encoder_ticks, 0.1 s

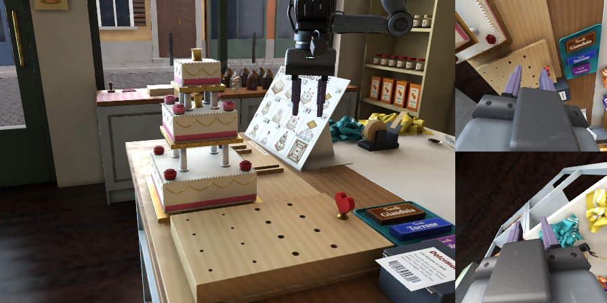R joints -30 6 -1 127 34 -99 54, 250 -298 987, -1 1 -100, -100 -9 1, 40. L joints 3 105 -75 91 -18 14 3, 130 696 1012, 0 0 -100, -100 -7 0, 39. Torso joints 648. Base. Camera 40 1490 1182, 30 -90 -32, -95 -32 0
1709,2114,2035,3491,2439,926,2666,40,2076,3244,1196,3084,1845,2211,2087,39,648,0,0,2048

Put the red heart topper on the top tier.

1709,2114,2035,3491,2439,926,2667,40,2080,3212,1138,3022,1897,2239,2174,39,648,0,0,2048
